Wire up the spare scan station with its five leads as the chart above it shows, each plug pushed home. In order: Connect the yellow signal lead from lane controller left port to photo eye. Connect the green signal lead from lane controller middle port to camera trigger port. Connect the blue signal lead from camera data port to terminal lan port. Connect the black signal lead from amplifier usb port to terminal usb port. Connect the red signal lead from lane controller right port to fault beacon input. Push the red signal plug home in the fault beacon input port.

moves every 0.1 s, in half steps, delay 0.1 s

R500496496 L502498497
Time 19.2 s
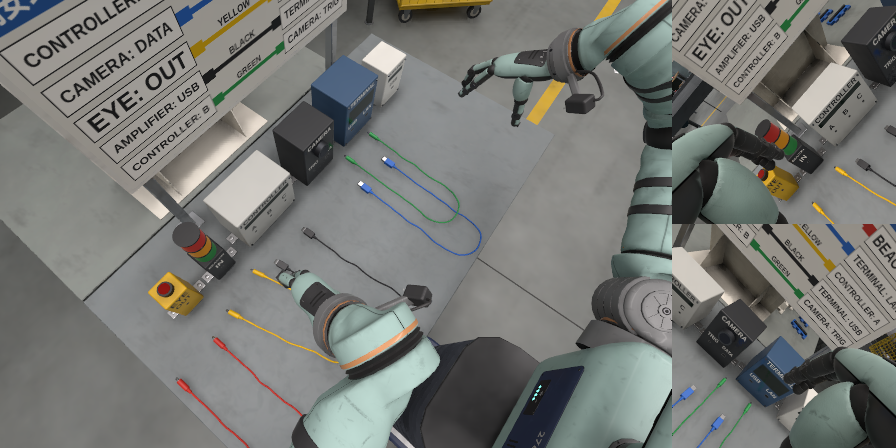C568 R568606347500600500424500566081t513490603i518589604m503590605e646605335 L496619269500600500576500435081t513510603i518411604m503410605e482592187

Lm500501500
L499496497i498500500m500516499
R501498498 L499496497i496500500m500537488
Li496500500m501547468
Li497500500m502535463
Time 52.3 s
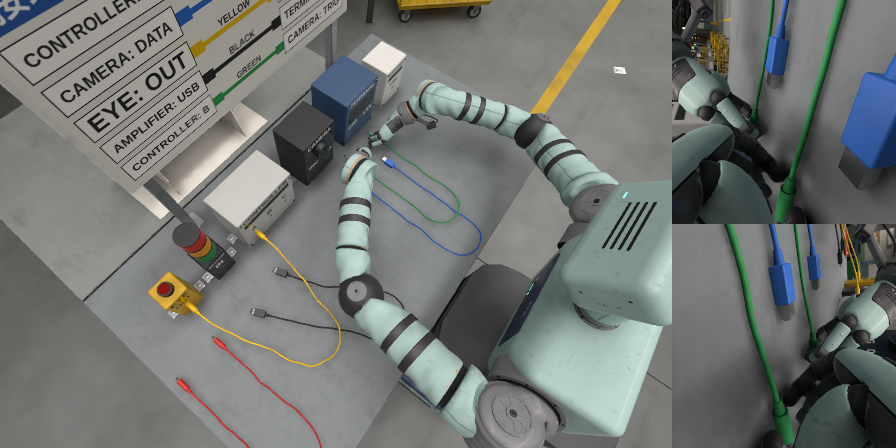C568 R535704405456582537435500424012t514522590i514556591m505536562e637674388 L517704384456582538435500424012t514478590i514443591m505463562e517664278

Ri500495500 Li501504500
Ri500495500 Li500504500
R499498497t500502500 Li500504501
Rt500502500i500496500 Lt500498501i500504501
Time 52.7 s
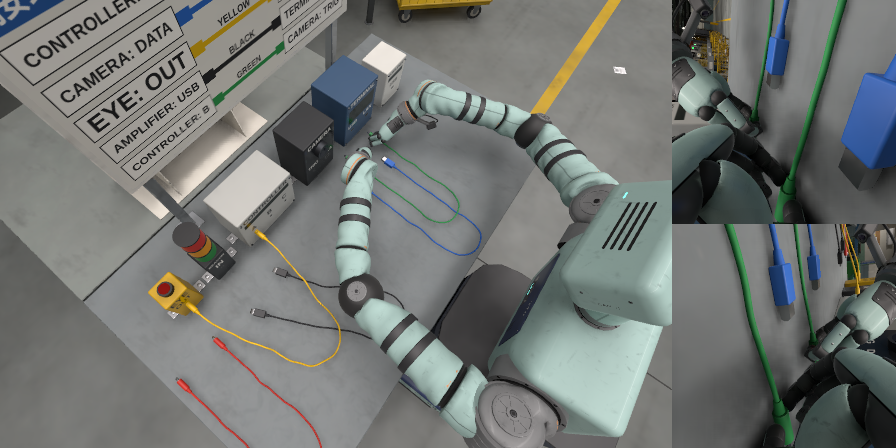C568 R535704405456582537435500424005t514526590i515551591m505536562e637674388 L517704384456582538435500424006t514475590i515448591m505463562e517664278

Rt500503500i500496500 Lt500497501i500504501
Rt500503500i500496500 Lt500497500i501505500
Rt500499500i500499500 Lt500497500i500505500
Rt501503498i501496498m500500499 Lt500500499i500502499
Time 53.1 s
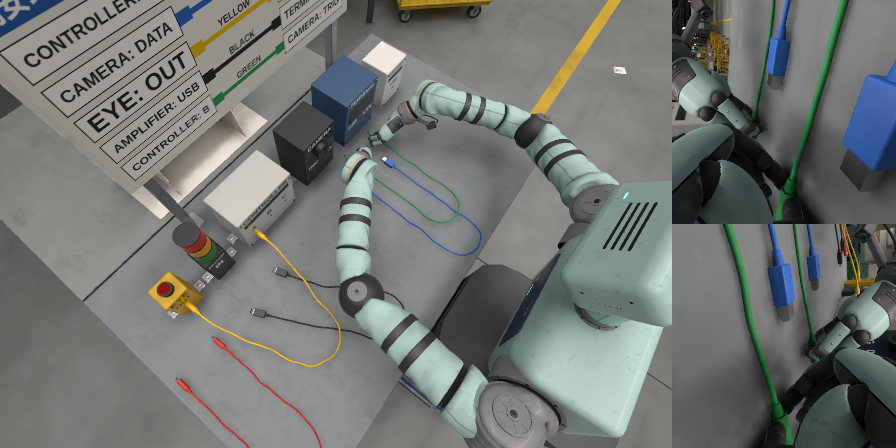C568 R535704405456582537435500424003t514527591i515549592m505536562e637674388 L517703384456582538435500424003t514473591i515451592m505463562e517664278

Rt501507496i501493496m500500497 Lt501496497i501505497m500500498
Rt501508496 Lt502493495i502508495m500500497
Rt501509496i502492496m500500497 Lt501492496
Rm500500497 Lt501491496i501509496m500500497
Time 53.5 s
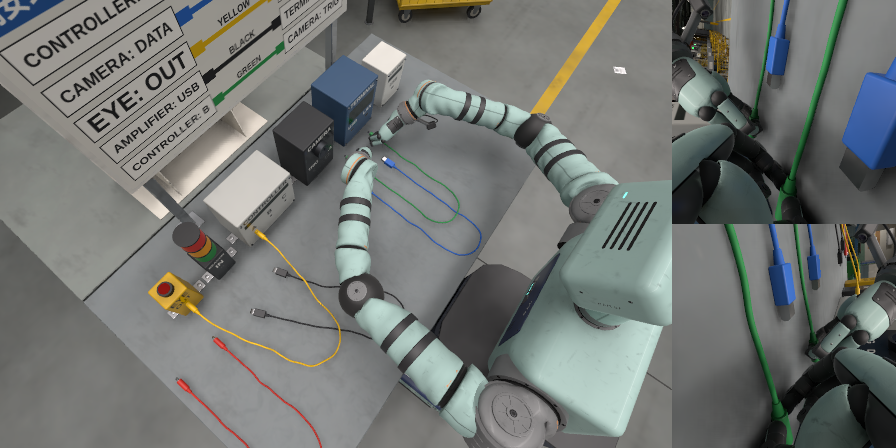C568 R535704405456582537435500424002t515528590i516548591m506536559e637674388 L517704384456582538435500424002t515472590i516452591m505463559e517664278

R501492498 L500496496
R501488498i501491496m500500497 L500488496m500500497
R502476497t501507497i500493496 L503478495t501493497i502507497
R505464491t501504499i499495498m500500498 L507466492t501496498i501504498m500500498
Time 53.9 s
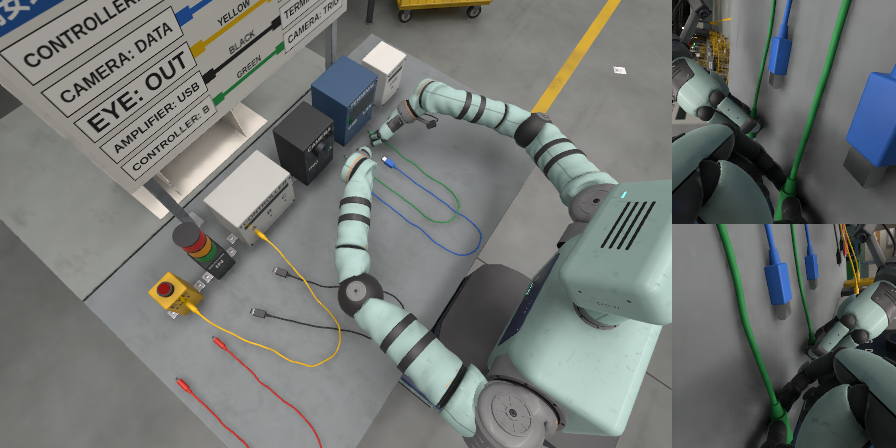C568 R535702405456582537435500424002t514528590i517548591m506536555e637673388 L517702384456582537435500424002t515472590i515452591m505463556e516663278

R513454487t501503499i499496498m500501498 L513452487m500500498
R516446481 L519444479t500497499m500500498
R512444475 L514446469m500499498
R505448468 L504450458t500495499
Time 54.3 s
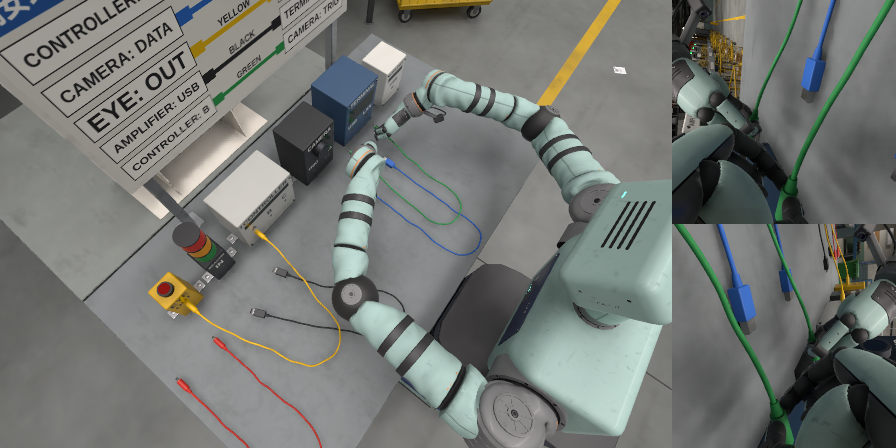C568 R538691402456582537435500424003t515527590i516548592m506537553e640667390 L520691380456582538435500424003t515473590i516452591m505463554e512658275

R489460456 L484460444t501494498i501505497e463478457
R471470446 L463470432498498499500t501493497i501506497
R459478439500498500500 L448478423i501507496
R452482435 L438484420t501492496i501508495
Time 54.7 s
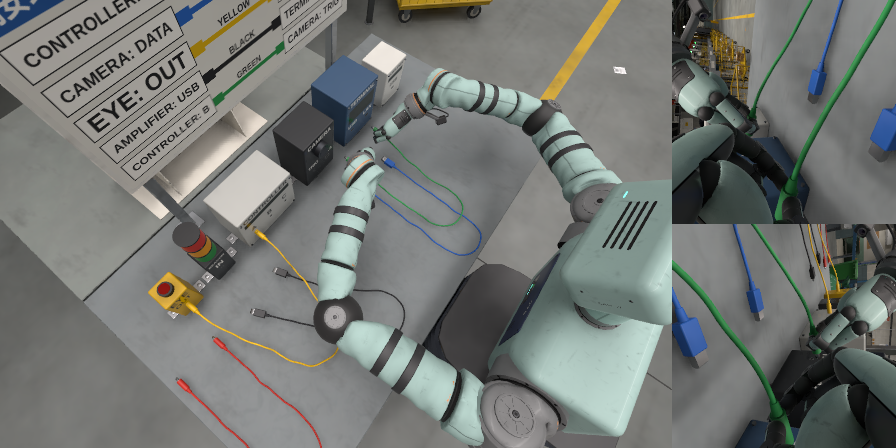C568 R532685391456582537435500424003t515527590i516548592m506537553e635664390 L513684366456582537436500423003t515472590i515452592m505462553e503654262

R451484434500498500500 L435486418499498497500t501491496
R451484434 L436486416t501490496i502509495
R451484434500498500500 L436486416500498500500
R452484435 L436486416
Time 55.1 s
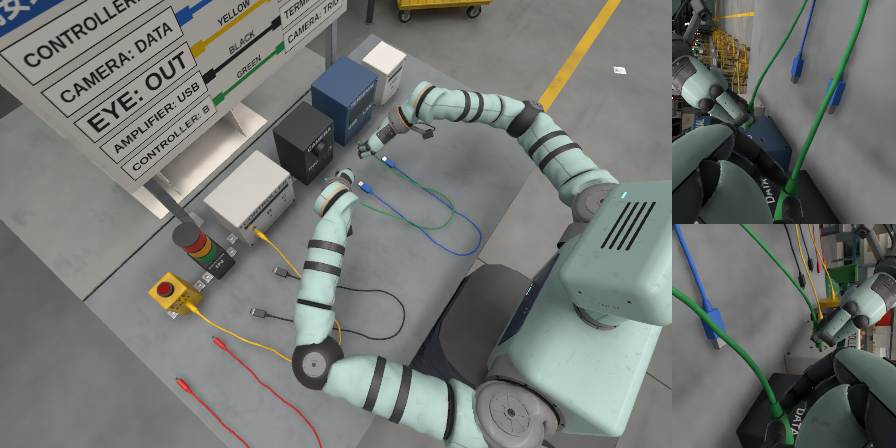C568 R522682379456582537436500423003t515527590i516548592m506537553e626664389 L500682351456582537436501423002t515472590i516452592m505462553e496654248

R452484435500498500500 L433486417
R451486437 L435486418498498499500
R456486441499498502500 L441488423
R461486447 L449488433
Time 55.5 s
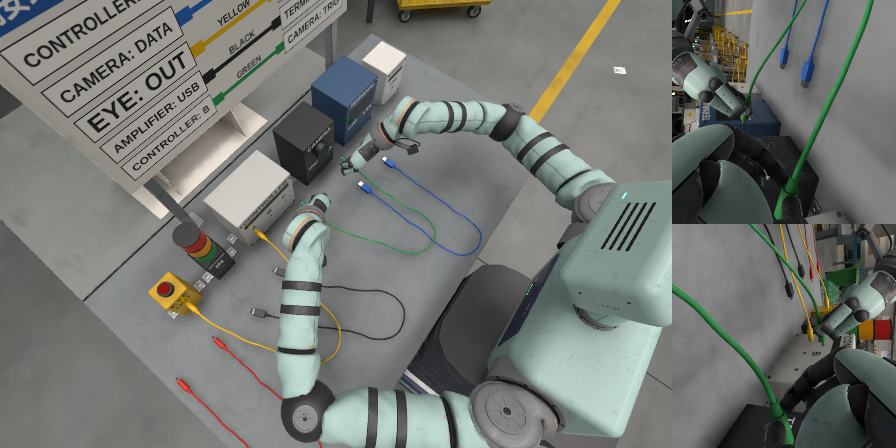C568 R510679363456582536437500422003t515527590i516548592m506537553e610662384 L484679331455582536437501422002t515472590i516452592m505462553e493653227

R472488460 L462490450
R485492475 L477492468t501493497i500509496m500500499
R495496488 L489494487t501494497i500508496
L499496497t501496498i501505497
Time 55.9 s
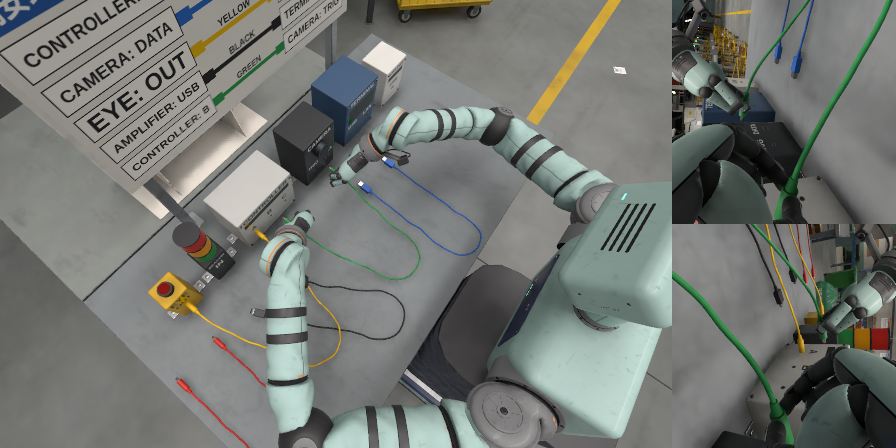C568 R505678357456582536437500422003t515527590i516548592m506537553e604661381 L478678323456582536437500422002t515472591i515452592m505462552e493652220

hold
Li501504498m500500501
hold
hold
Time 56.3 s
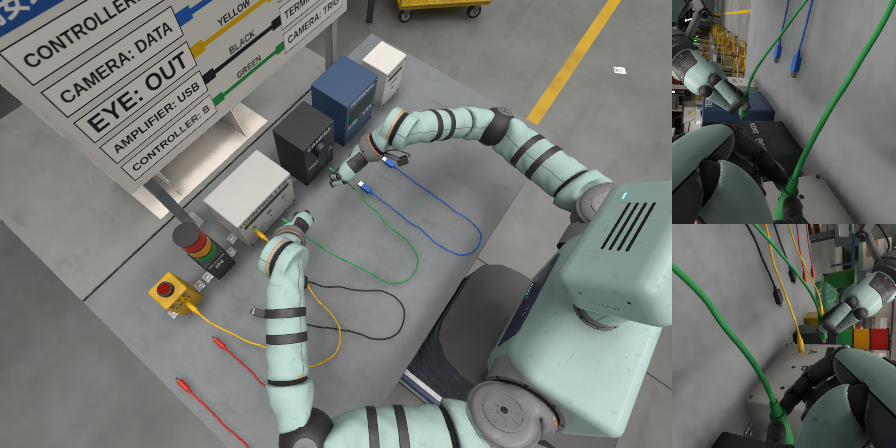C568 R505678357455582536437500422003t515527590i516548592m506537553e604661381 L478678323455582536437500422003t515472591i516452592m505462553e493652220

R504496500
L503498502
R503498502
hold
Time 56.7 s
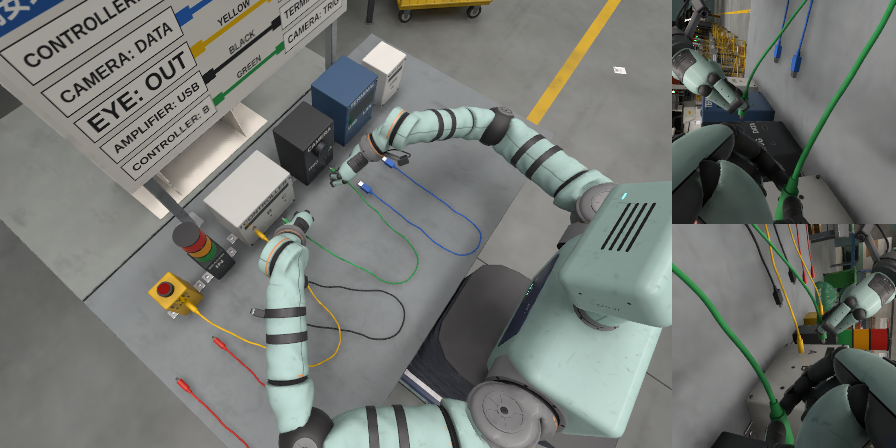C568 R505678357455582536437500422003t515527590i516548592m506537553e604661381 L478678324455582536437500422003t515472591i516452592m505462553e493652220

hold
hold
R499504502 L501504503
R494514506 L496514507
R488530509500498500500 L488528512
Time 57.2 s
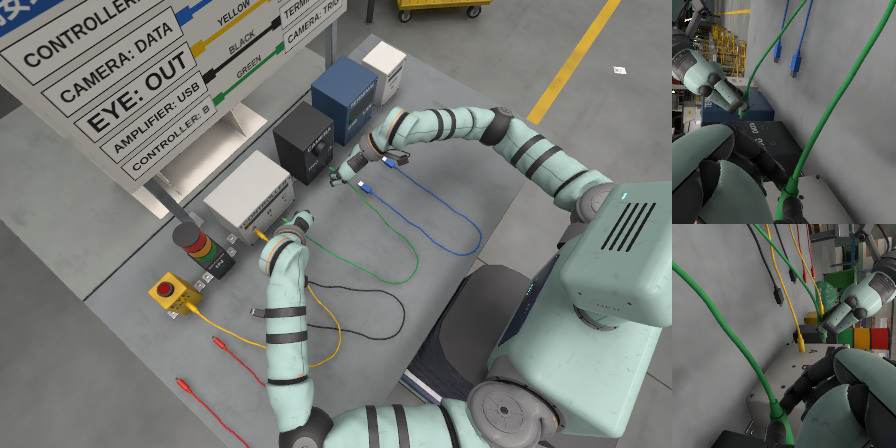C568 R505679358455582536437500422003t515527590i516548592m506537553e604662381 L478679324455582536437500422003t515472591i516452592m505462553e493652221

R481542512 L483540518
R476546516 L480546518
R476544516 L481542517i501505497
R483530513t500505498i501495497 L484528516t501494498i501506497
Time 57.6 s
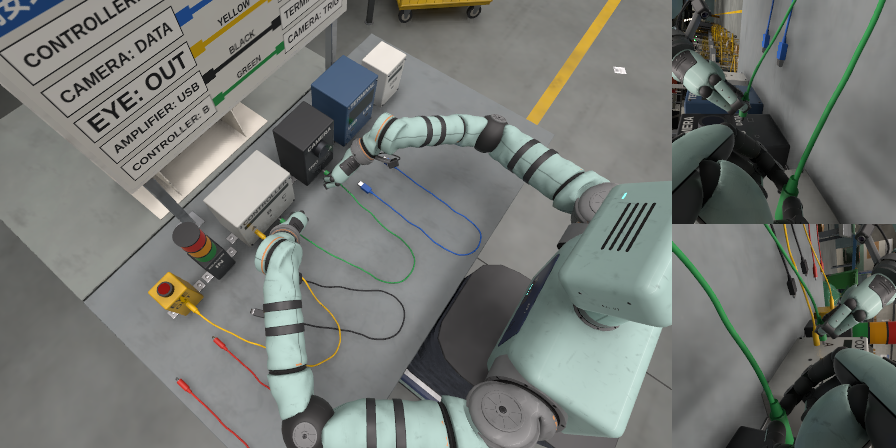C568 R499689361455582535438500421003t515527590i516548592m506537553e601668378 L473689328456582536437500422003t515472591i516452592m505462553e493659226

R487516511502498501500t500506498i501494497 L486516512t500495498
R491506507t500505498i501495497 L491504507t500496498i500505497
R496498502500500500500t500503499i500496498 L497498505
R499494502
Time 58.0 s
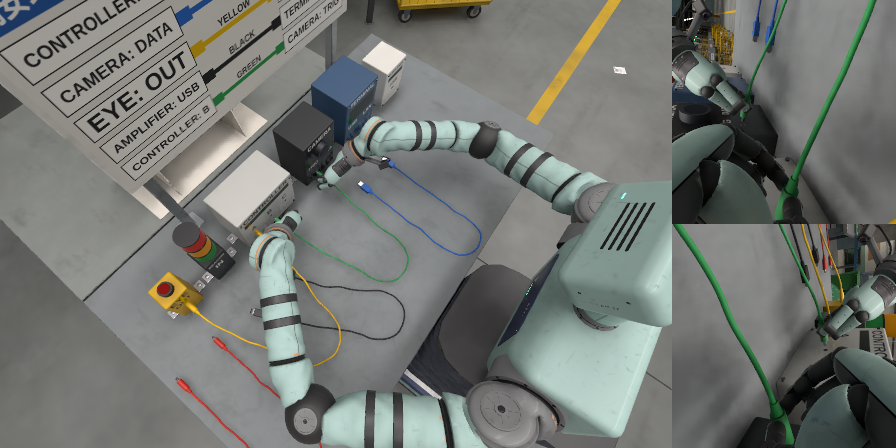C568 R496693363455582535439500421002t515528590i516548591m506537553e600669376 L470693331456582536437500422003t515473591i515453592m505462553e494661229

R502496501i501496498
hold
hold
L500498500
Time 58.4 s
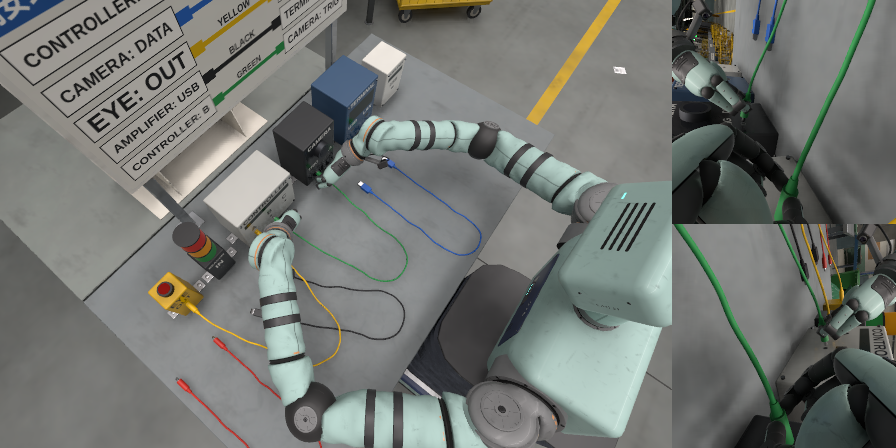C568 R496693364455582535439500421003t515527590i516548591m506537553e600668376 L470693331456582536437500422003t515473590i515453592m505462553e494661229

R502496501
R499498502 L499498502
R498498503 L498498503
R498496503 L498496503
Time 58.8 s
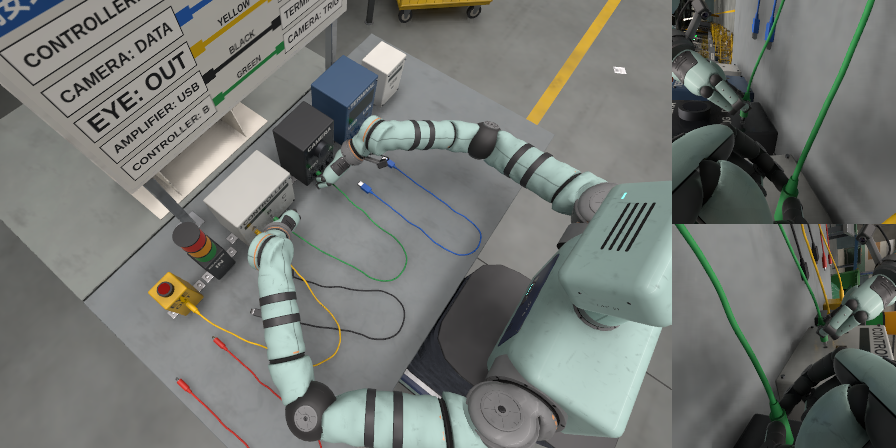C568 R495693364455582535439500421003t515527590i516548591m506537553e599668376 L469693331456582536437500422003t515473590i515453592m505462553e494661230

R498496503 L497496505
R498496503 L495496504
R495498504t500504498 L496496502t500495498
Rt500505498i500495497 Lt500494498i501506497
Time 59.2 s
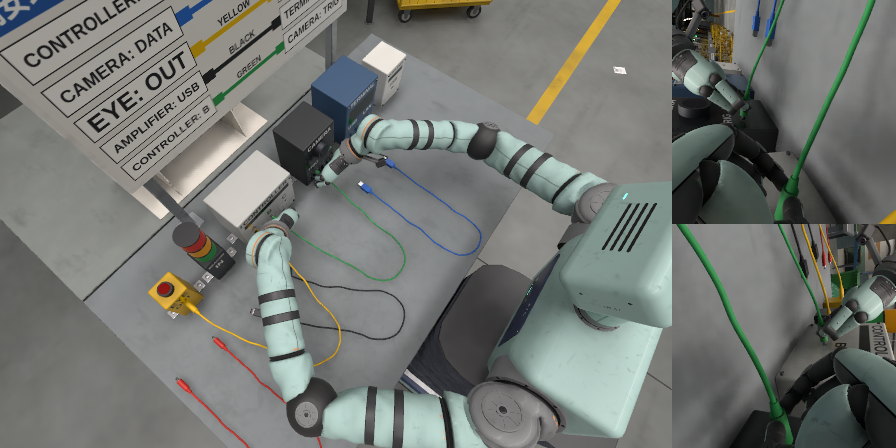C568 R495693365455582535439500421003t515527590i516548591m506537553e598668375 L469693332456582536437500422003t515473590i515453591m505462553e494661231

Rt500506498i501494497 Lt500493498i501507497
Rt500507497i501493496 Lt500492497i501508496
Rt500508497 L499498502t501491496i502508495
Rt500511495i502490494 Lt501488494i503511493
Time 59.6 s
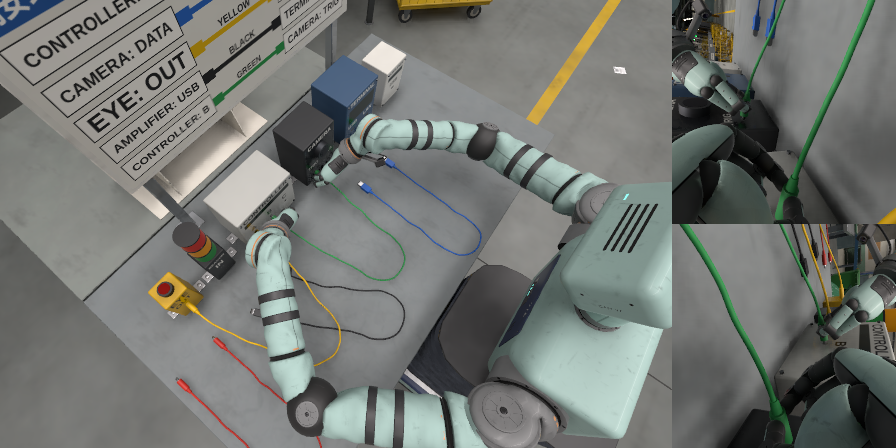C568 R494693365455582535439500421003t515527590i515548591m506537553e598668375 L468693332456582536437500422003t515473590i515453592m505462553e494661231

R500496504500498500500t501517491i503485490 L496496502499502502500t502482491i504516489
R499496506500496500500t502519489i504483488 L494496503499504502500t501481489i504518487
R495496509500496500500i503482487 L491496504500504500500t501480488
R492498509t501519489 L488498505500504500500
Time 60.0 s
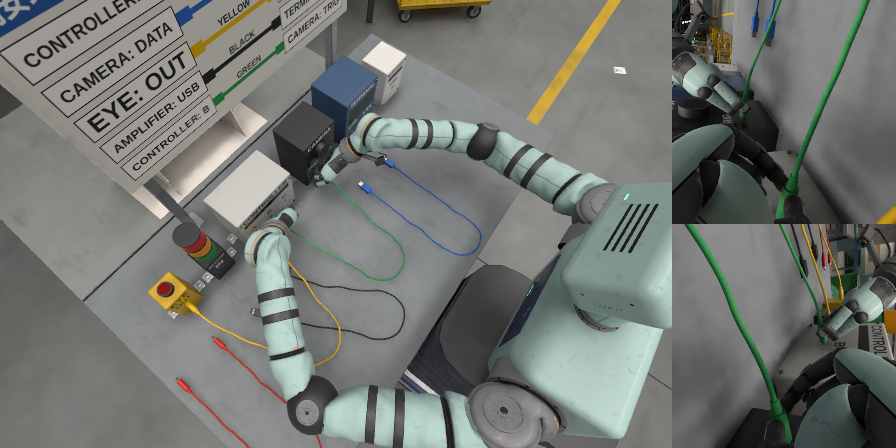C568 R494693365454582534440500420002t516528590i516548591m506537553e598668375 L468693333456582536436500423002t516472591i515453591m505462553e494661232

R492500509500498500500 L487498506m500500499
R493500512 L486498508
R490500513 L486500508500500500500
R489502514500500500500 L486500508
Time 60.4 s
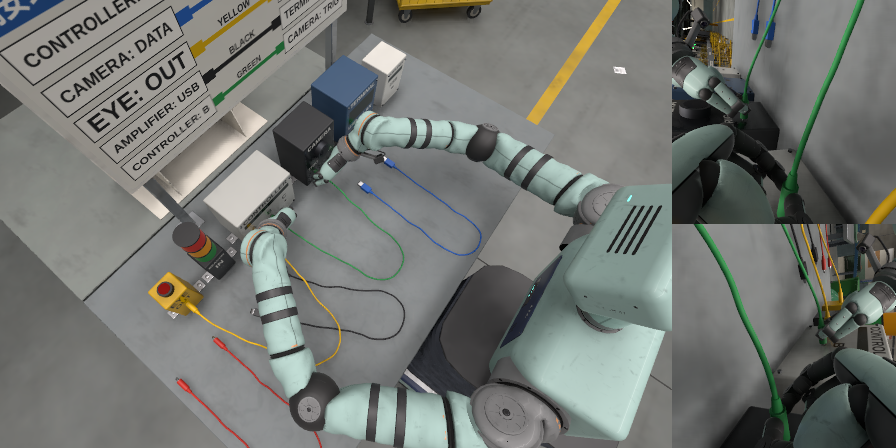C568 R493692366454582533442500419002t518529590i516548591m506537553e596668374 L467692333457582538434500425002t518471590i516452592m505462552e494662234

R490502513 L487500506500500500500
R494498510500500500500 L487498506
L489500507500500500500
hold
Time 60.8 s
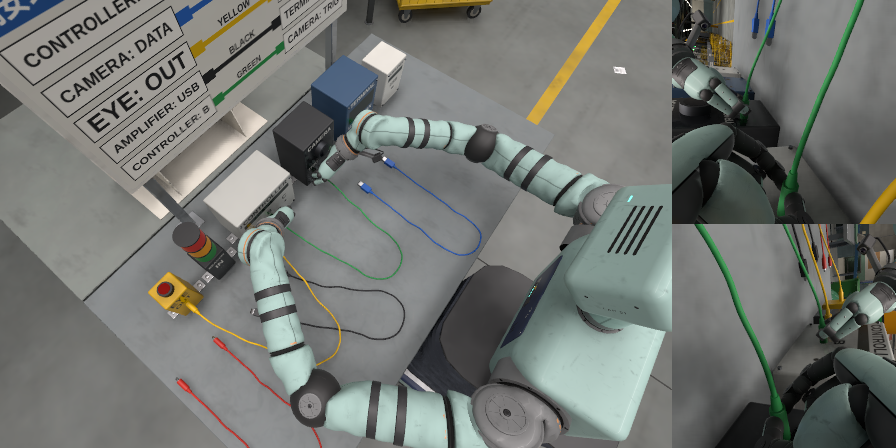C568 R493693367453582533442500418001t518529590i516548591m506537553e595668373 L466692334457582538434500425002t518471590i516452591m505462552e495662235

hold
Rt499510495i501490495 L490500506t499490495i501510494
Rt499500500i500499500 Lt499500500i500501500
R496498507500500500500t500499500i500501500 L492500505t500501500i500499500
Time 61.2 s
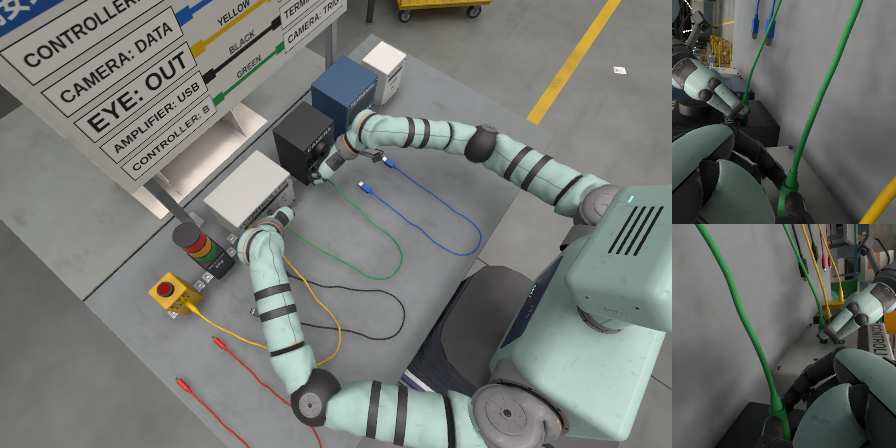C568 R492692367453582533442500418002t518529590i515548592m506537553e595667373 L466692334457582538434500425002t519471590i515452592m505462552e495662235

R501500503t499498500i500501499 L499498502500500500500t500502501i501499500
R506496497t500497500i500502500 L506496497t500502500i500498500
R512490491t500497500i500502500 L512490491t500503500i500497500
R518482485t498492501i499510500m500499503 L520480486t498508501i499490499m500501504e495488488
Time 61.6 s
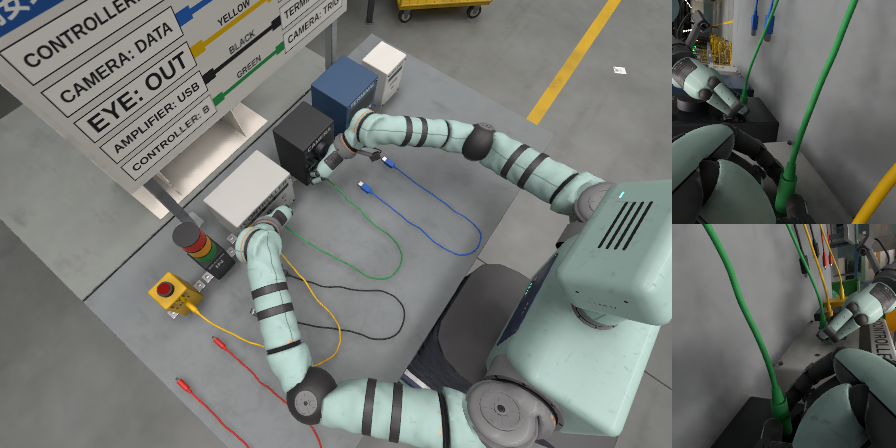C568 R492693367454582533442500418006t518526590i516551592m506537553e596667374 L466693334457582538434500425006t518474590i516449592m505462552e494662234

R526474480t497492501i499511500m500499506 L526472483t497509501i499490500m500502506
R533464475t497494500i499508500m500499506 L535466476t496506501i498493500m500501507
R540458475i499503500m500500505 L542458476t498502499i499497500m500500505
R550462483500500500500m500500503 L552460487t498500499m500500504
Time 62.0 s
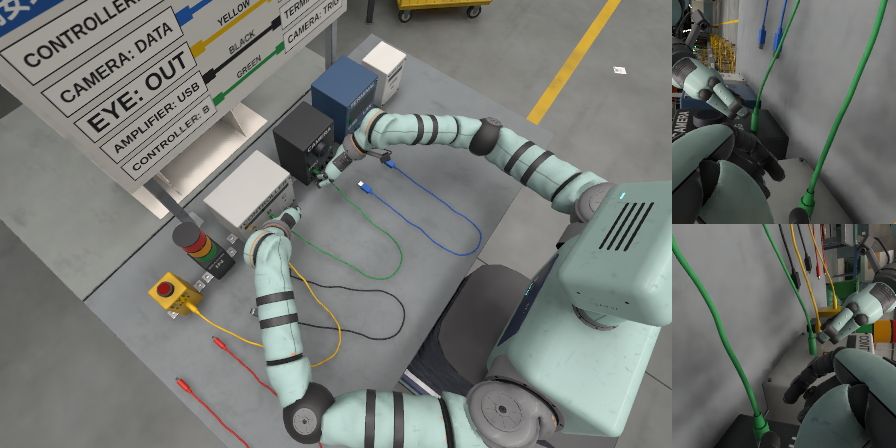C568 R499686362453582534442500419018t515518590i514561592m506536560e601665379 L473686329457582538434500425017t515482591i514440592m505464560e493657227

R558468492500502500500t499500500 L562468502
R564480510500504500500m500500501 L573478522
R569490524498504499500 L583490540
R571494533498504499500 L586494551
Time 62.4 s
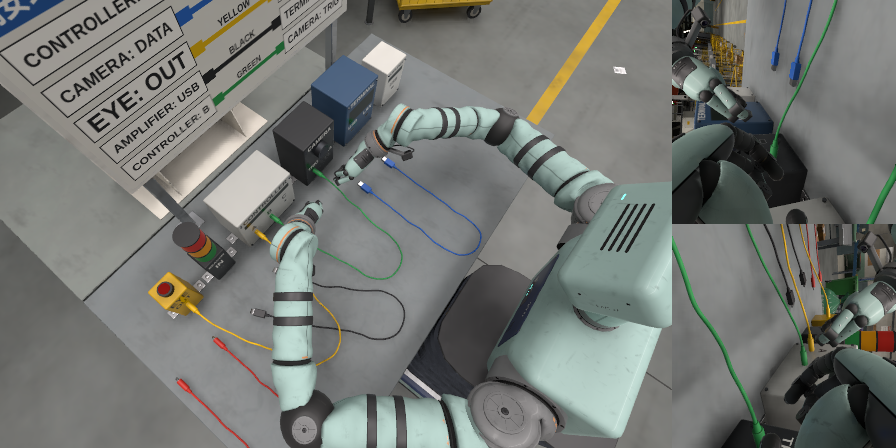C568 R512681364454581535440500420018t514518590i514561591m506536562e613664385 L488681333457582538434500425017t514482590i514439591m505464562e493654229

R575496535498506499500 L587496553
R575498535498506499500 L588496552
R575498535501504498500 L588496552
R573496534501504498500 L588498552
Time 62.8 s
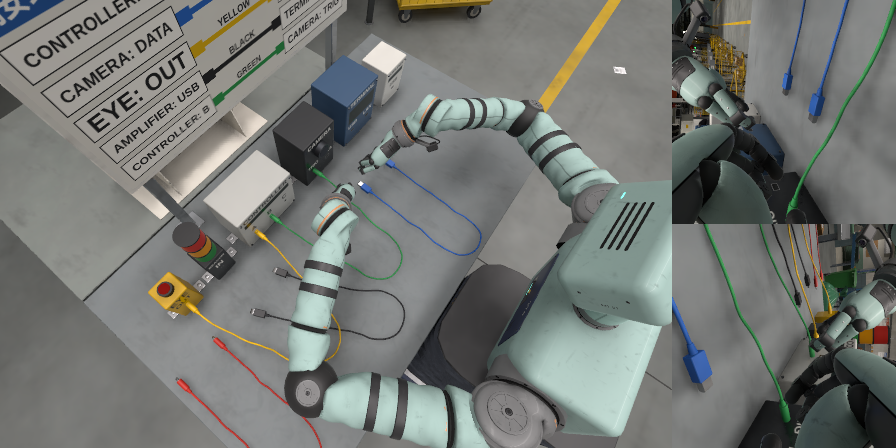C568 R529681371455582537437500422018t514518590i514561591m506536562e630663390 L507681346457582538434500425017t514482590i514439591m505464562e495653242

R573498534500506500500 L586498551
R567498532498506499500 L579496547
R558496527498504499500 L571496542
R544496519 L552498530
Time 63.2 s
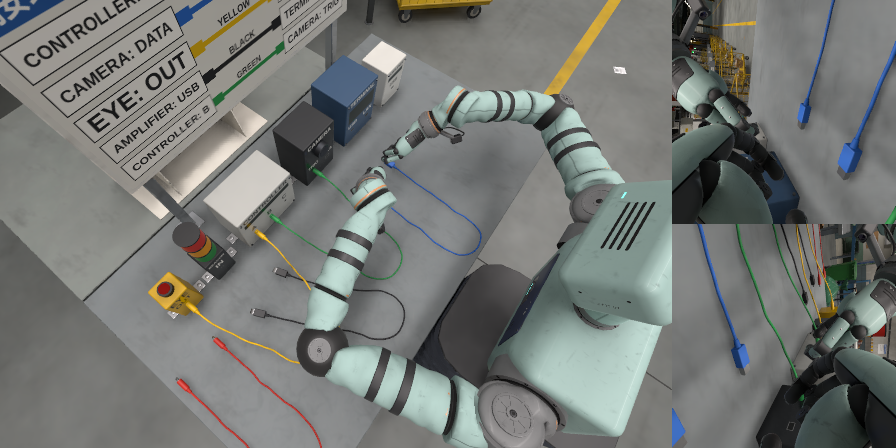C568 R543681378456582538434500425018t514518590i514561591m506536562e646660391 L525681357457582538434499425017t514482590i514439591m505464562e500652257

R528498512501502498500 L534498518
R512498503501502498500 L516496505
hold
R499496497
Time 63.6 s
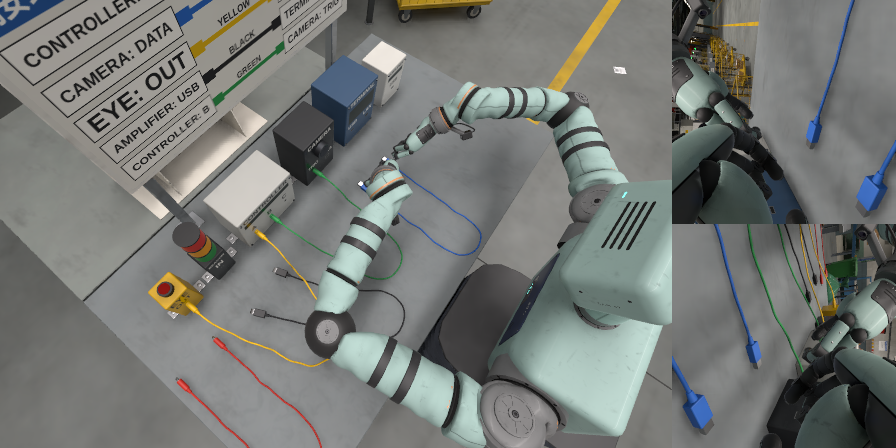C568 R547681380457582539433500426018t514518590i514561591m506536562e650659391 L529681359457582538434500425017t514482590i514439591m505464562e501652261

hold
hold
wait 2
R500496496 L499498495
hold
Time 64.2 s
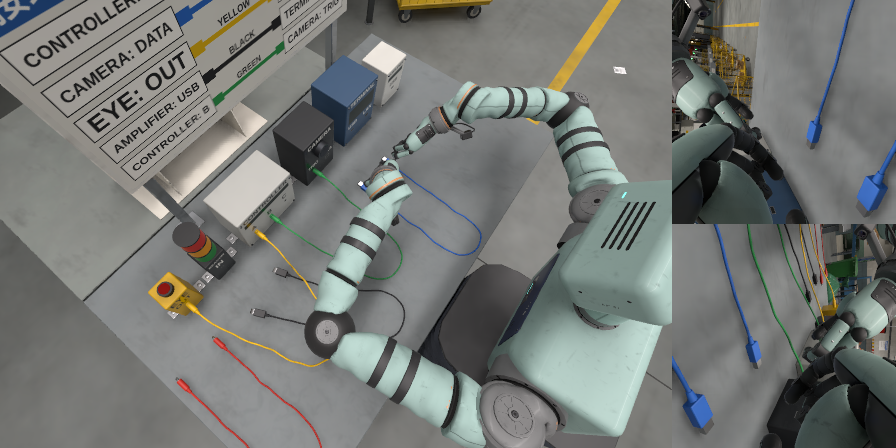C568 R547681380457582538433500426018t514518590i514561591m506536562e650659391 L529681359457582538434500425017t514482590i514439591m505464562e501653260

L499496497
R499496497
hold
R499504497 L499504497
R499514497 L499514497500498500500
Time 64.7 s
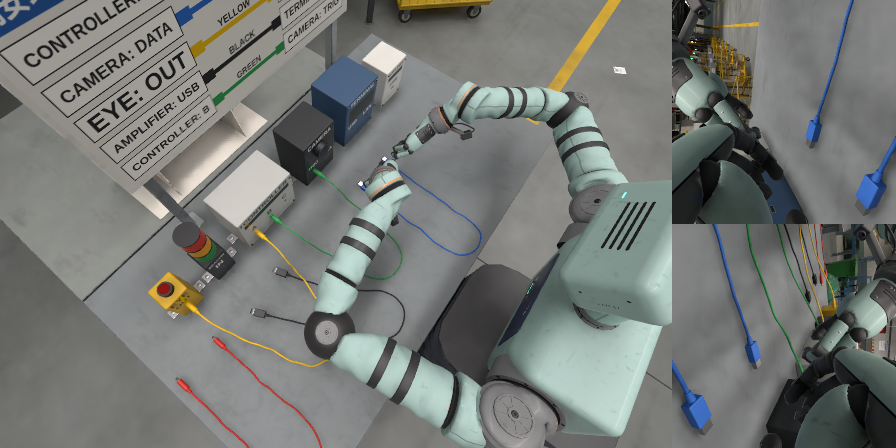C568 R547681380457582538433500426018t514518590i514561591m506536562e650659391 L529681359457582538434500425017t514482590i514439591m505464562e501653260

R497532501 L497530501
R495552501 L495550504
R495562501500498500500 L494562503
R495564501 L495564501
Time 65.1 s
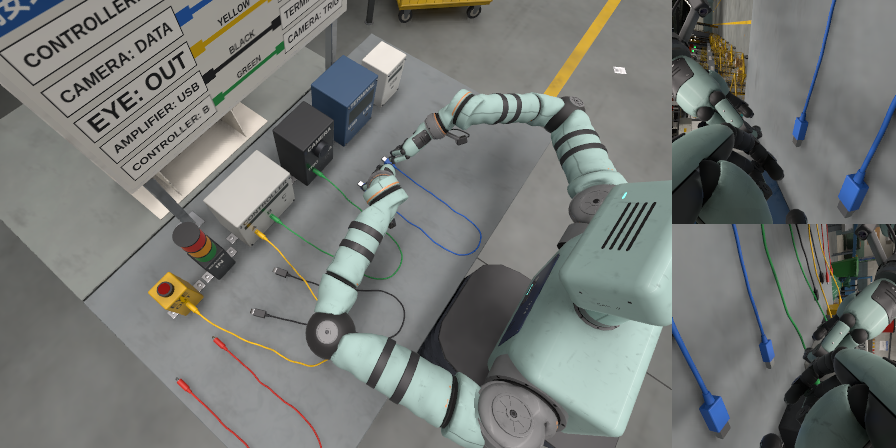C568 R546691381457582538433500425018t514518590i514561591m506536562e650665390 L528691360457582537434500425017t514482590i514439591m505464562e502660260

R496554500 L498554499
R499540497 L502540497
R502528497 L500526496
R502514497 L499514497
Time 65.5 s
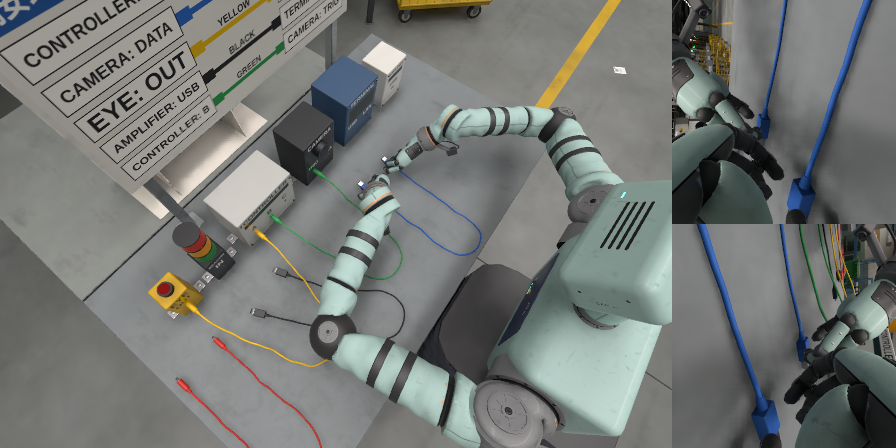C568 R545702381457582538434500425018t514518590i514561591m506536562e650671389 L527702361457582537434500425017t514482590i514439591m505464562e503666260

R499504497 L501506498
hold
R501498498
hold
